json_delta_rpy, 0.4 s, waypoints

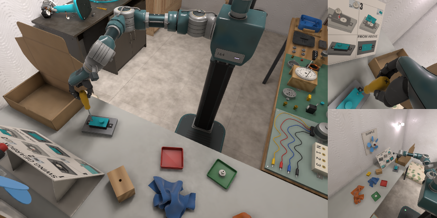R 540 -510 997, 3 1 -100, 46 -89 1, 19, tips 16 27 124, 24 63 125, 6 60 125, -10 43 55, -22 41 50. Base. Camera 1000 -4 1645, -62 -20 -76, -36 93 5

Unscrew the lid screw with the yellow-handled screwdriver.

{"arm": {"position": {"x": -1.1, "y": 3.5, "z": -1.9}, "rotation": {"roll": -0.6, "pitch": 0.3, "yaw": -45.2}, "grip": 0.04, "thumb": {"thumb_x": 2.8, "thumb_y": 20.1, "thumb_z": -5.9}, "index": {"index_x": -2.6, "index_y": -15.1, "index_z": -5.3}, "middle": {"middle_x": 0.1, "middle_y": -3.2, "middle_z": -0.9}, "ring": {"ring_x": -0.3, "ring_y": -0.6, "ring_z": 0.4}, "little": {"little_x": 0.3, "little_y": 0.0, "little_z": 0.0}}}
